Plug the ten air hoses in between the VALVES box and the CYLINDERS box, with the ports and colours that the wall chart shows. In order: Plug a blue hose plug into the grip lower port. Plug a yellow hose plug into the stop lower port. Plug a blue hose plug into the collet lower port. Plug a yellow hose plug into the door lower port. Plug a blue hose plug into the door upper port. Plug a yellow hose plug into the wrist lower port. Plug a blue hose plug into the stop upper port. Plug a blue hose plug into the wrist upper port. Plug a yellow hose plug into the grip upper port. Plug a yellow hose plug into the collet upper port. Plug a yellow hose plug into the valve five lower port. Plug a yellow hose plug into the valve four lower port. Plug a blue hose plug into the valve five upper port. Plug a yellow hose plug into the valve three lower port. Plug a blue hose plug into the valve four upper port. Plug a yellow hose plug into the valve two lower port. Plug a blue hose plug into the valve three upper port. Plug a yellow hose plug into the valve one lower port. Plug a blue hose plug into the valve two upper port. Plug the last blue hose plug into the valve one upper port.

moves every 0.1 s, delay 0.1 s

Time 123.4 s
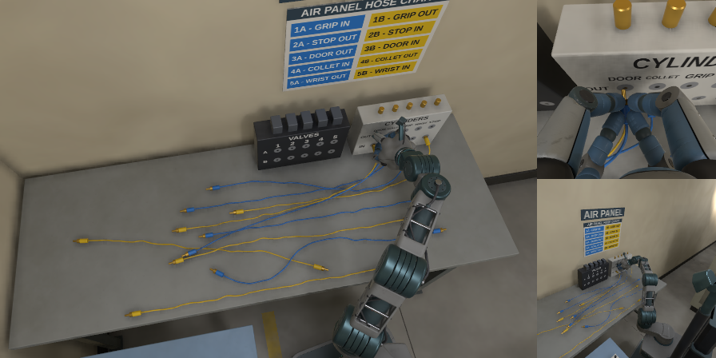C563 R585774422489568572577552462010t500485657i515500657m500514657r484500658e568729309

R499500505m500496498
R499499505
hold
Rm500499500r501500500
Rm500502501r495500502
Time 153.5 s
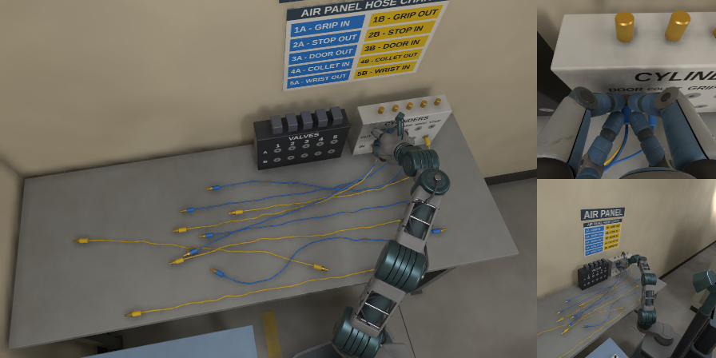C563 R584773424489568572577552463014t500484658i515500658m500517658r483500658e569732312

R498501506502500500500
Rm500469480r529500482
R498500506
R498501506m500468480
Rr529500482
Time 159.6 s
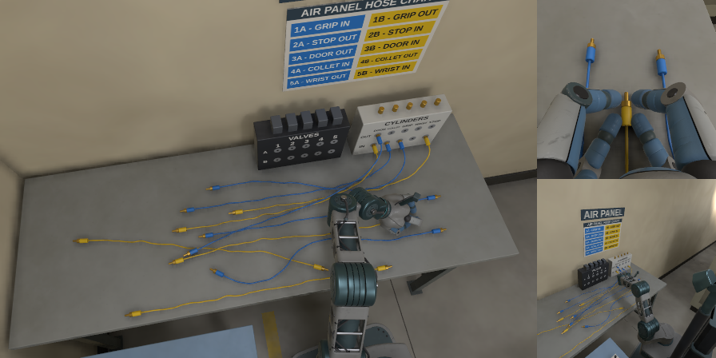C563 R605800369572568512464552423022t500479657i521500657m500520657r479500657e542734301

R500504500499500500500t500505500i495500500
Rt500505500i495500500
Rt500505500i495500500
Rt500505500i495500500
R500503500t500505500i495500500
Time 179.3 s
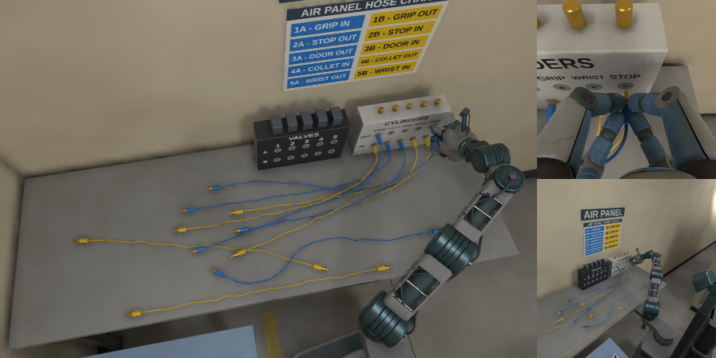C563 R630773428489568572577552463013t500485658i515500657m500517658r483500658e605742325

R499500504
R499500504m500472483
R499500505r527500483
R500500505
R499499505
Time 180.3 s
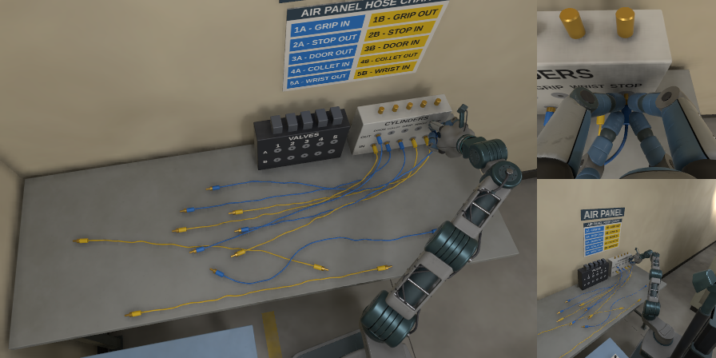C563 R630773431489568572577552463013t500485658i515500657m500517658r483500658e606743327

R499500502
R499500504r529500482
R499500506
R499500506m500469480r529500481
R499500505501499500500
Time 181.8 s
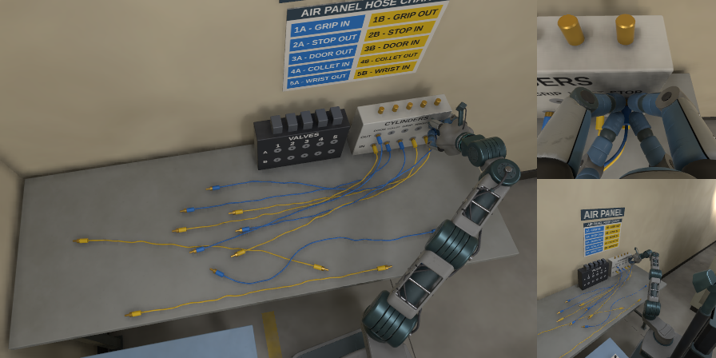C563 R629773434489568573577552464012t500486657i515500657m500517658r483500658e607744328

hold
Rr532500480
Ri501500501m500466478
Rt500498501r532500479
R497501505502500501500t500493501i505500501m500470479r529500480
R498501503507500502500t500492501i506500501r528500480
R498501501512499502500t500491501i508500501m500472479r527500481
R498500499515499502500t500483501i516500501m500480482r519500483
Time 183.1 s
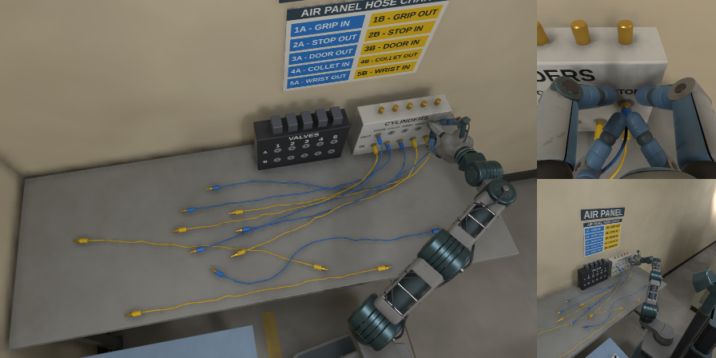C563 R630773433486548587575562477021t500469656i531500656m500509647r489500648e601743321

Rt500505499i488500497m500508506r494500505
Rt500507499i485500496m500504504r497500503
Ri489500497
hold
Rt500502500i497500499
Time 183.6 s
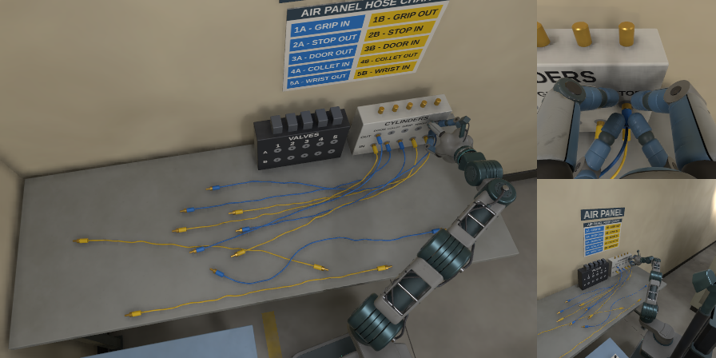C563 R629773433486548586575562477021t500475655i518500653m500515653r484500653e601743322

Rt500497502i510500504m500514505r487500505
Rt500497503m500516506r484500507
Rm500517505r483500506
Rt500497502i504500502m500508502r494500502
R500499499t500496502m500499500r501500500
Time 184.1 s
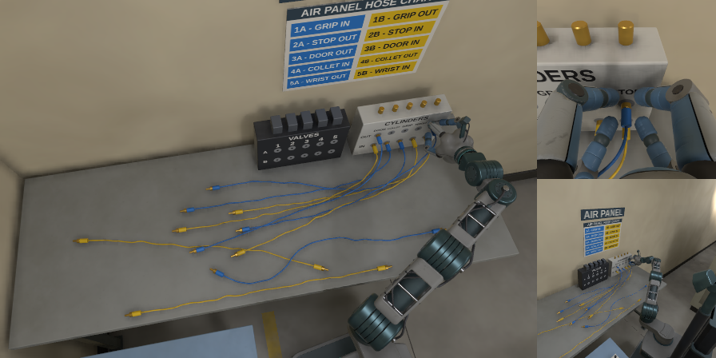C563 R629773433486548586575562477037t500475657i526500657m500531658r469500659e601743321

R500495496r504500499
R501487489498500500500t500496501m500496499r503500499
R504477481494500499500t500499500
R505473473492504499500t500501499
R502480465493513500500e469481475
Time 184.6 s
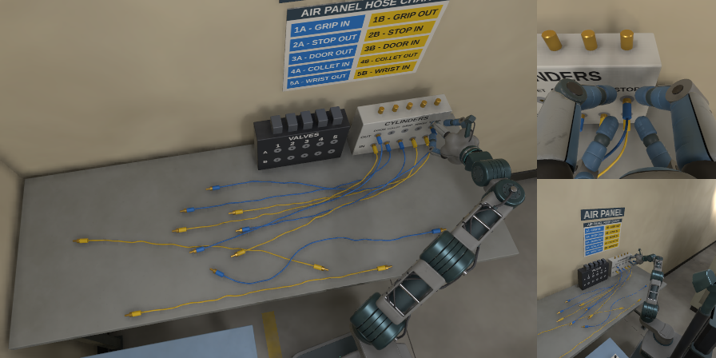C563 R631765425489554583575559472037t500471658i527500657m500528658r472500658e600738318

R497489458496521500500e443480463
R494499453496527500500
R496507450496530500500
R496512451496531500500
R496514453496531500500t500501500i497500499m500497499r503500499
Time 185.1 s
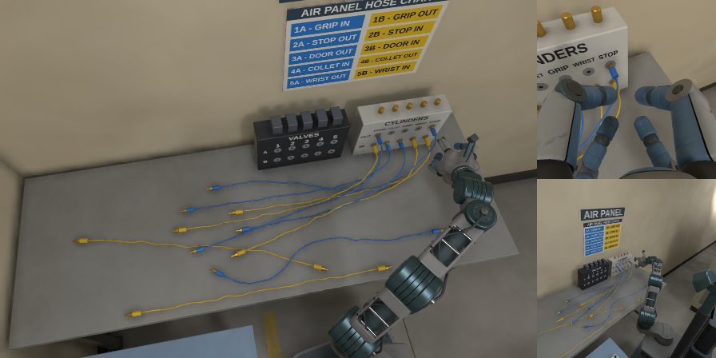C563 R630765401525559577553558438036t500472657i527500657m500528657r472500658e569728296

R496515455495531501500t500508497i487500495m500487495r513500495
R496516456495532502500t500502500i496500499m500496499r504500499
R496517457496532502500t500509496i486500494m500486494r514500494
R496519457497531501500t500497502i506500503m500505503r495500503
R495521457497531501500
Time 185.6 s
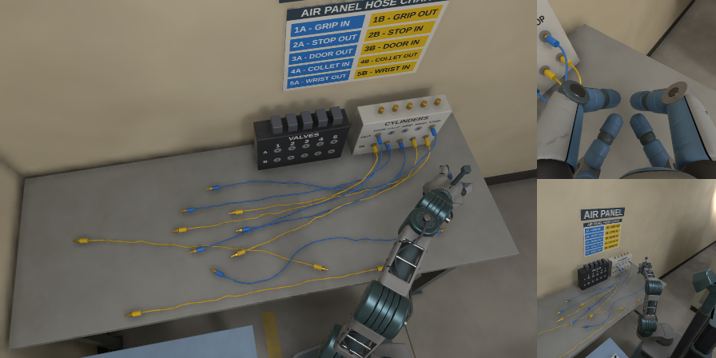C563 R628774378558564550510555417018t500479655i517500654m500517654r483500654e552725285

R495523459497530502500i509500504m500509504r491500504
R496525463497527502500
R498525470497523502500r498500500
R499523480498518501500
R499518489499512501500
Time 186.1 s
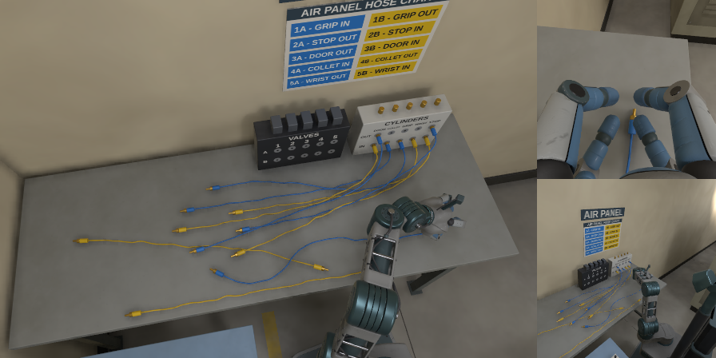C563 R627786360571568519471553420032t500474658i525500658m500525658r475500658e549727289

R499510495
R500503498499502500500
hold
hold
R500509501499502500500
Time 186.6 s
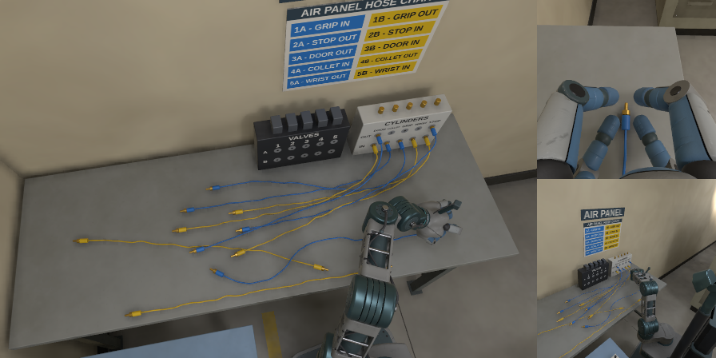C563 R627788358572568515467552421032t500474658i525500658m500525658r475500657e549728291

R499519502499503500500
R499523502
R499520500500501500500
R500516499
R500511500t500506500i495500500m500495500r505500500
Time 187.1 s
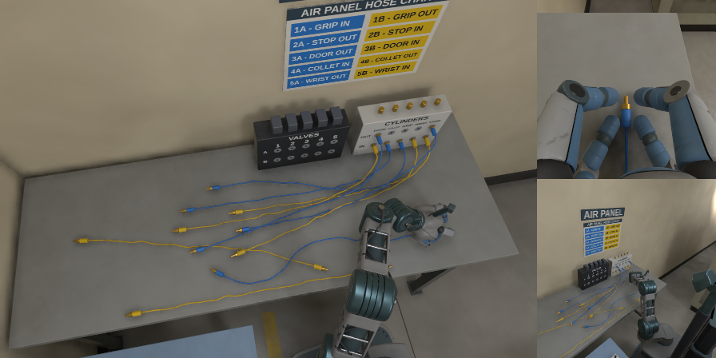C563 R627798359572568512464551422032t500474658i525500658m500525658r475500657e550730295

R500507500
R500505500t500506500i494500500m500495500r505500500
R501504500t500506500i494500500m500494500r505500500
R501504500t500506500i495500500m500501500r499500500
Rt500506500i494500500m500501500r499500500
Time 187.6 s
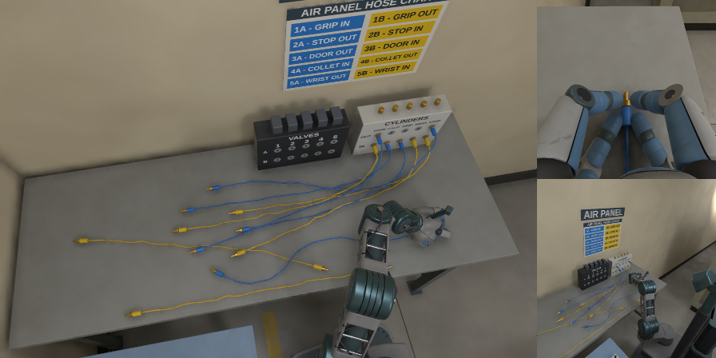C563 R626800359572568512464551422017t500483658i518500658m500520658r480500657e550730296

Rt500506500i494500500
Rt500506500i494500500
Rt500506500i494500500
Rt500506500i494500500
Rt500495499i503500499m500495501r505500501
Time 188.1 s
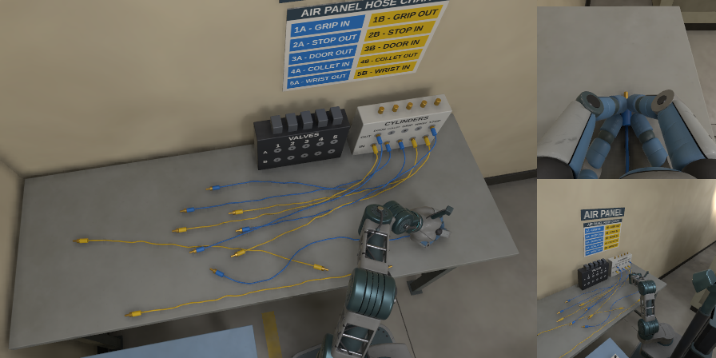C563 R627800359572568512464552422010t500490659i512500659m500520657r480500657e550730296

Rm500494501r506500501
Rr507500500
R501503500m500494499r507500499
Rm500493498
Rr508500498
Rm500492497
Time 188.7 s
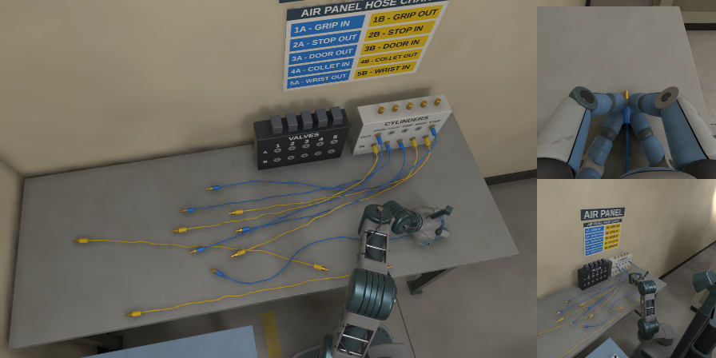C563 R626800359572568512464551422015t500485657i515500657m500519660r481500659e550730296

Rr509500497
Rm500491496r509500496
Rm500490495
Rr510500495
Rm500489495
Rm500489494r511500494
Rm500488494
Rr512500494
Rm500487494
Rr513500494
hold
R501501500m500486493r514500493
R501498500
R501494500m500485493r515500493
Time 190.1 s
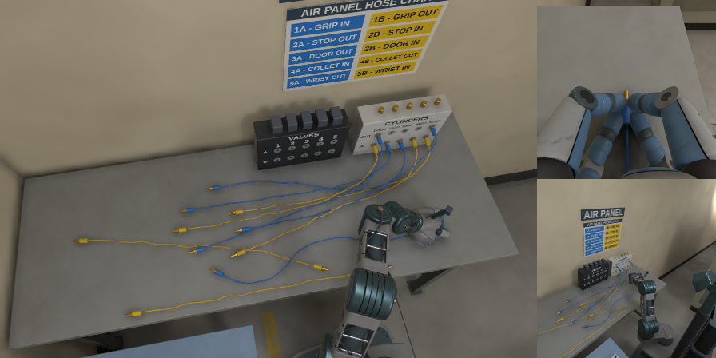C563 R626800359572568512464551422014t500485657i515500657m500518659r482500658e550730296

R501490500m500484492
R500487501500498500500r516500492
R499484504500494500500
R499479512500488500500m500483492r517500492
R498475522500481500500m500483491
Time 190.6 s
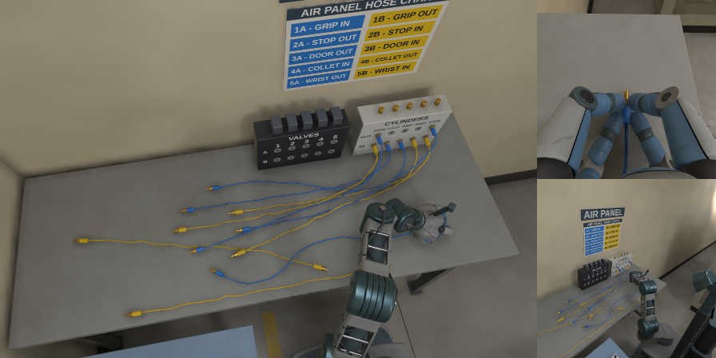C563 R626794360571568516469551420014t500485657i515500657m500518658r482500658e550728292

R497474531501476500500m500482491r518500491
R497475537501473500500
R497477540500471500500m500481490
R497480540500470500500r519500490
R497482540501470501500
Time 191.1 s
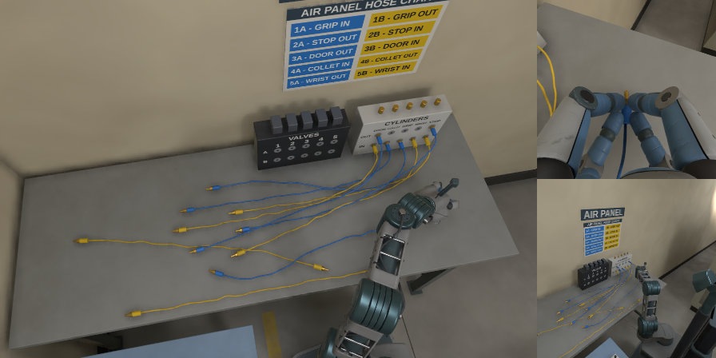C563 R624781379557569546508551414014t500485657i515500657m500518658r482500659e553725288

R497484541501470501500m500480490r520500490e520504512
R497486542501470501500m500480489r520500489e526507519
R497488543501469501500m500479489e534509526
R498489545501469501500r521500489
R498492547501470501500m500479488
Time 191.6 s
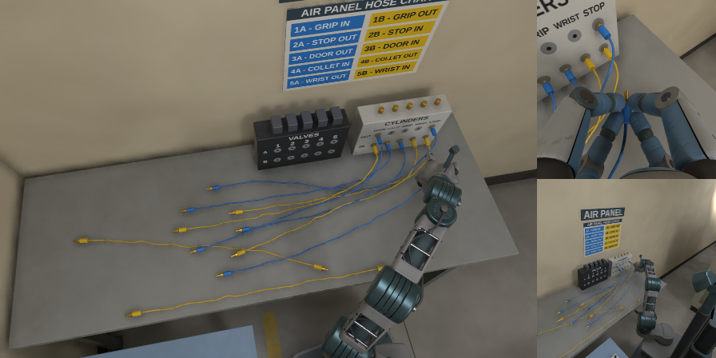C563 R622773402524569568551551430014t500485657i515500657m500518658r482500658e568729300

R497496546501472500500m500478488r521500488
R497500542501475501500
R497504534501480501500r522500488
R498507525501485501500m500477487
R497506515501491501500r522500487
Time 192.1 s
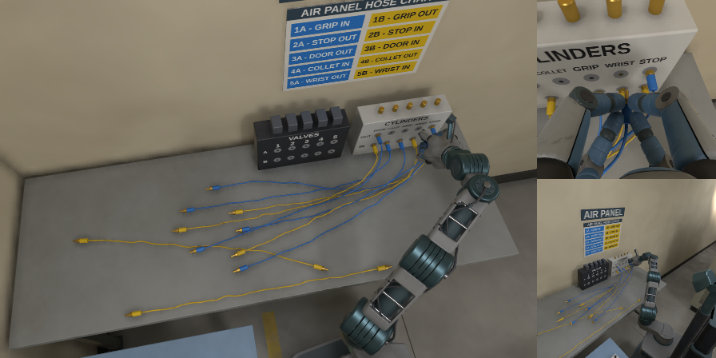C563 R620772423494569572575551458014t500485657i515500657m500518658r483500658e591737319

Rr523500487
Rm500476487
R500500500m500476486
Rr524500487
Rm500475486r524500486
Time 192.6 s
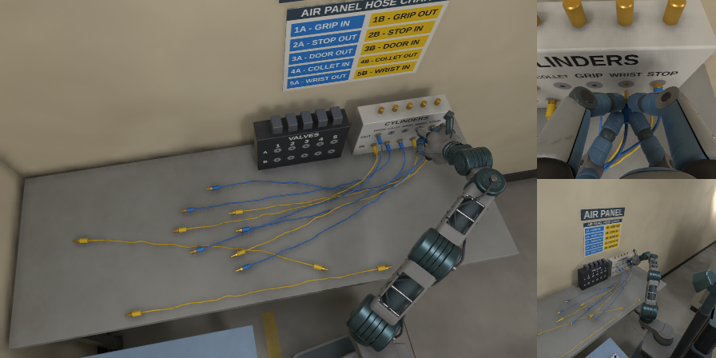C563 R619773426490569572577551462014t500485657i515500657m500517658r483500658e594738321

hold
R500501502500499500500m500475485
R500501504500497500500m500474485r525500486
R500501506500497500500
R499500506r525500485
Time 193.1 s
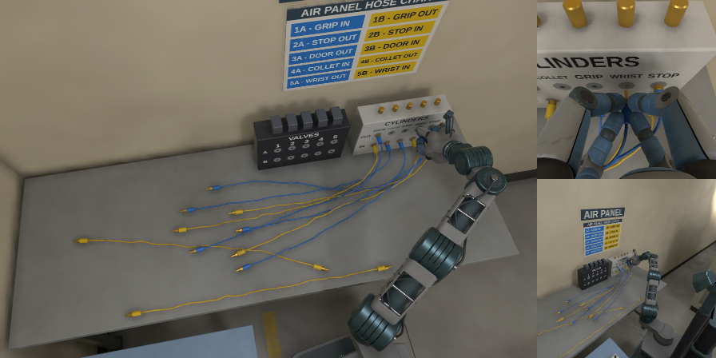C563 R619774427488569572578551464014t500485657i515500657m500517658r483500658e596739322

R498499506r526500485
R499499506m500473484
R500500505
Rm500479488r521500488
Rr521500488
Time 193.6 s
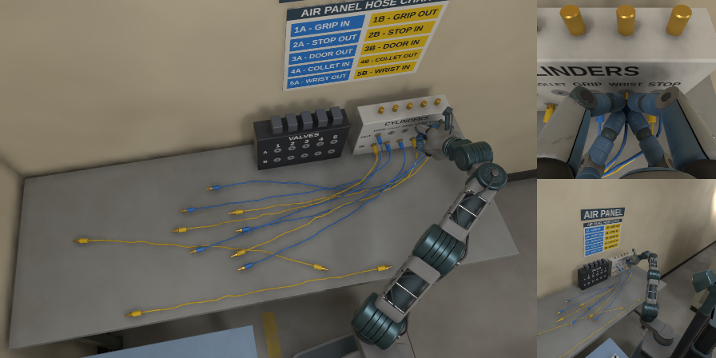C563 R619773429487569571578551464010t500485657i515500657m500514657r485500657e597740324

R499500502
R498500502501499500500m500480488
Rr520500488
hold
hold
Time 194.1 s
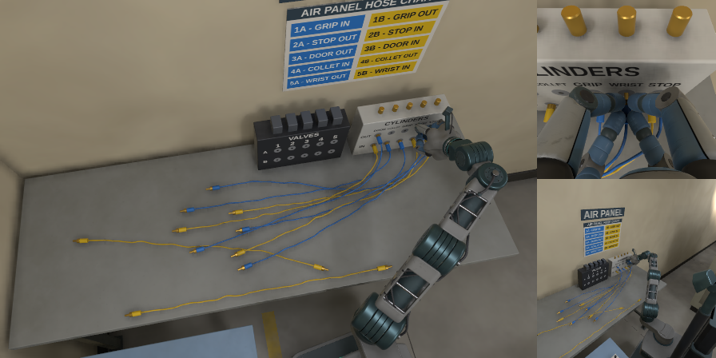C563 R619773429487569572578551465011t500485657i515500657m500514657r485500657e597740324

R498499503m500480488
R498499505
R498499505m500481489
R498500505t500494500i506500500m500487490r514500489
R498500504t500488500i512500500m500495491r506500490
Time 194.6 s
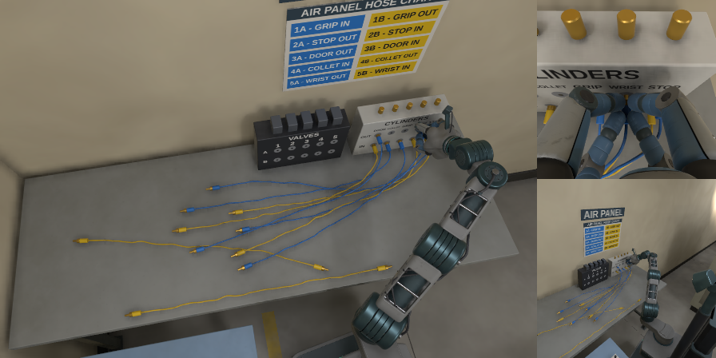C563 R618773430487569571578551465012t500484657i516500657m500515657r485500657e598740325

Rm500497491r504500491
R499500502m500499493r502500493
Rm500500496r500500496
Rt500495501i505500501m500503500r497500500
Rt500495501i505500501m500510506r490500506
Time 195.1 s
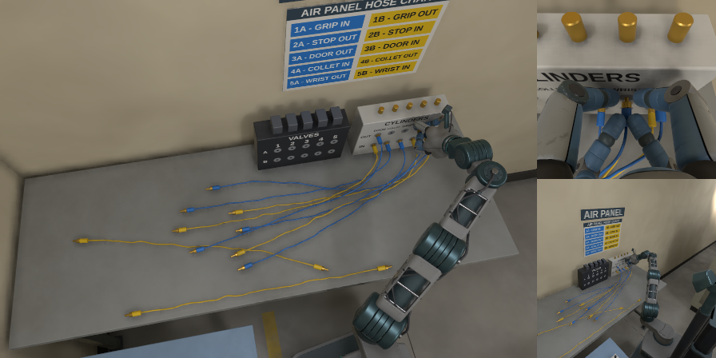C563 R618773431487568572578552465021t500475657i524500656m500516650r485500649e598740325

Ri506500501m500511507r489500507
Rt500497501i503500501m500511506r489500506
Rt500502500i496500499m500503502r497500502
Rt500505498i491500497m500495498r505500498
Rt500506498i489500496m500491496r509500496
